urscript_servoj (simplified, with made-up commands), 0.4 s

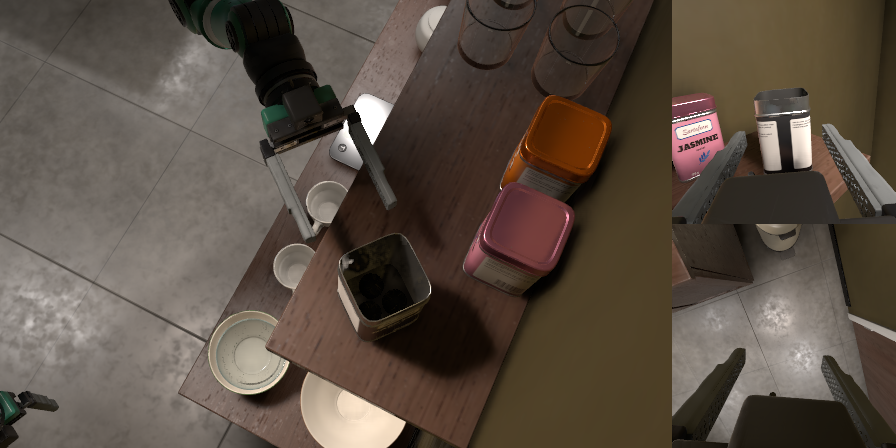R joints 28 50 5 0 -55 -28, 375 -402 982, 0 0 -100, 0 -100 0, 80. L joints -6 17 120 12 -47 -8, 538 103 1422, 97 -26 -1, -26 -97 0, 80. Torso joints 562. Base. Camera 713 -55 2076, -25 20 -95, 63 78 0
right: servoj([0.4952, 0.8685, 0.0926, -0.0001, -0.9602, -0.4955])
right: rq_move(0)
left: servoj([-0.1088, 0.2891, 2.0906, 0.2106, -0.8270, -0.1437])
left: rq_move(0)
set_torso([0.562])
set_base([0.000, 0.000, 0.0000])

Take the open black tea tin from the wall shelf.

left: servoj([-0.1342, 0.4400, 1.9023, 0.1632, -0.8409, -0.1181])
set_base([0.000, 0.000, -0.0001])
